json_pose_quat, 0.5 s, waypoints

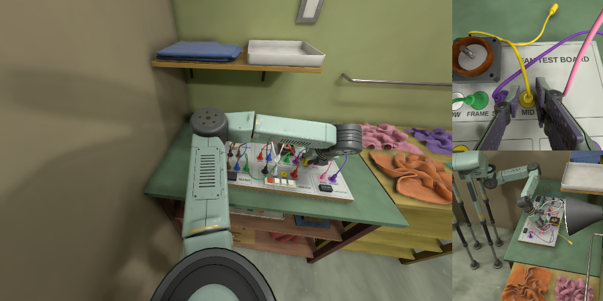R 607 -430 52, 50 -20 -84, -36 -93 0, 23. Base. Camera 237 -15 513, 72 -13 -69, -18 -98 0
{"arm": {"position": [0.607, -0.430, 0.052], "rotation": [0.052, 0.944, -0.178, 0.274], "gripper": 0.023}, "base": [0.000, 0.000, 0.000]}

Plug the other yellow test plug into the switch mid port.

{"arm": {"position": [0.592, -0.425, 0.081], "rotation": [0.050, 0.945, -0.170, 0.275], "gripper": 0.026}}
